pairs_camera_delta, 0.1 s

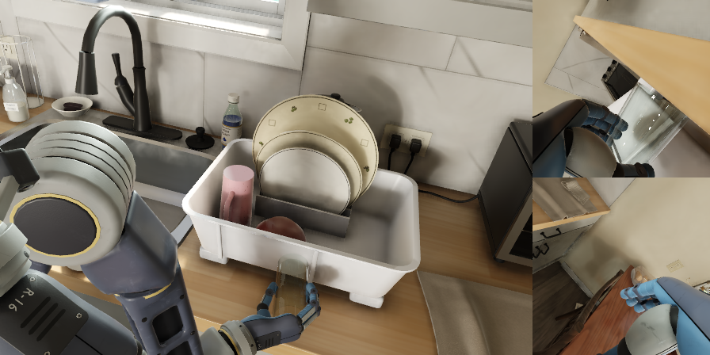R -112 154 276, -10 83 54, 96 23 -18, 81, tips 13 -10 103, 18 89 104, 3 90 105, -11 90 102. L 40 189 686, 27 -58 77, -96 -20 19, 46, tips 15 -11 105, 17 -70 105, 4 -69 105, -11 -68 102. Camera 598, 10 -83 -54

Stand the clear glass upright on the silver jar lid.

R: position x=+0 y=+0 z=+0 rotation rx=+0.0 ry=+0.0 rz=-0.1 | L: position x=-10 y=-10 z=-14 rotation rx=-4.9 ry=-0.7 rz=-9.1 grip=-15 thumb thumb_x=+2 thumb_y=-39 thumb_z=-14 index index_x=-1 index_y=+26 index_z=-5 middle middle_x=+0 middle_y=+13 middle_z=-3 ring ring_x=+1 ring_y=+5 ring_z=-1
